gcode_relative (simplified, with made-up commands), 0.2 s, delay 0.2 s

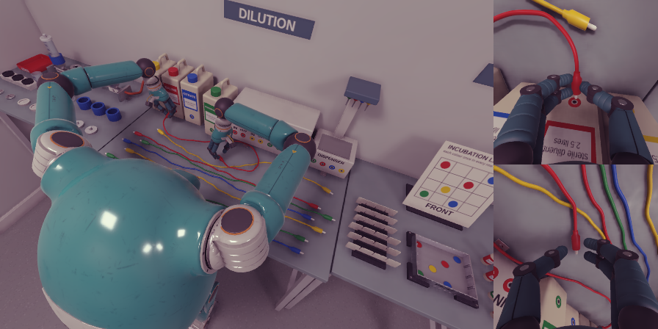R 452 30 45, 1 8 -100, -89 45 2, 24, tips 0 -21 145, 12 20 146, -12 20 147. L 545 354 59, 16 -12 -98, 0 99 -13, 8, tips 0 14 144, 12 -12 146, -12 -11 146. Base. Camera -150 -293 784, 61 20 -76, 41 -91 8

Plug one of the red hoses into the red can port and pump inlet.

T1 G91 G1 X-0.4 Y-0.2 Z-2.2
T2 G91 G1 X0.0 Y0.0 Z0.0 A0.0 B0.0 C0.0 S0.0
